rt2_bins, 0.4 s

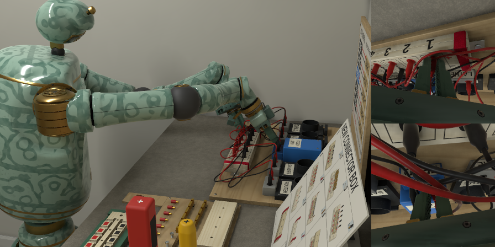R 739 -107 58, 54 -20 -82, 33 94 -1, 9. L 672 25 60, 25 -51 -82, 90 43 1, 9. Base. Camera 145 -1359 625, 22 91 -34, 97 -24 -3

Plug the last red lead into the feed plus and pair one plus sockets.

0 127 128 137 127 123 128 255 127 128 138 124 125 128 255 128 128 128
